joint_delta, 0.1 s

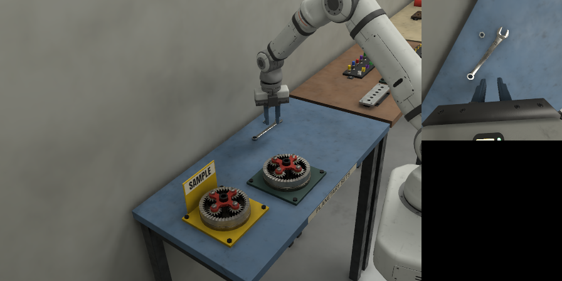R joints 30 44 91 0 46 33, 574 -292 71, -1 1 -100, -89 -46 0, 25. Torso joints 538. Base. Camera 143 881 814, 42 -73 -54, -89 -44 -11

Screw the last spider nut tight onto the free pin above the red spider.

R522573366498559292500 B500500500
